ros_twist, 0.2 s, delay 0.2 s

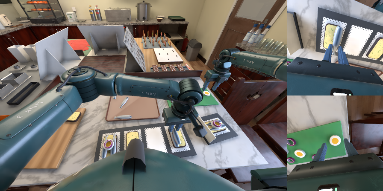R 557 -443 54, 0 -1 -100, 2 -100 1, 56. L 306 -148 65, -1 -1 -100, -7 100 -1, 19. Base. Camera 110 -5 468, 70 -5 -71, -7 -100 0

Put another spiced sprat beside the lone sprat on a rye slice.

right_twist: {linear: {x: -0.005, y: 0.001, z: 0.000}, angular: {x: 0.00, y: 0.00, z: 0.00}}
right_gripper: {position: 0.056}
left_twist: {linear: {x: 0.002, y: -0.041, z: 0.000}, angular: {x: 0.00, y: 0.00, z: -0.04}}
left_gripper: {position: 0.014}
cmd_vel: {linear: {x: 0.000, y: 0.000}, angular: {z: 0.00}}
